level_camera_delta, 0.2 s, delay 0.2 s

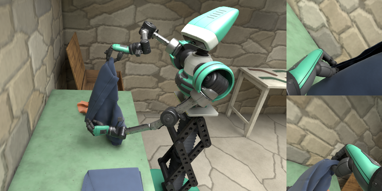R -150 408 1136, -57 82 4, -82 -57 5, 0, tips 15 34 123, 22 49 125, 4 44 124, -12 47 122, -28 85 110. L -248 788 1087, -76 -12 64, 64 1 77, 0, tips 16 -37 126, 21 -51 126, 7 -49 126, -12 -47 122, -28 -49 109. Base. Camera 1750, 5 47 88, 99 -11 0

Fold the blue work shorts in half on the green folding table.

R500499502499499501500t504532485i496477488m501492495r500501500 L502498493497500499500t504457477i498524488m498512493r500499500l500500500 B500500500
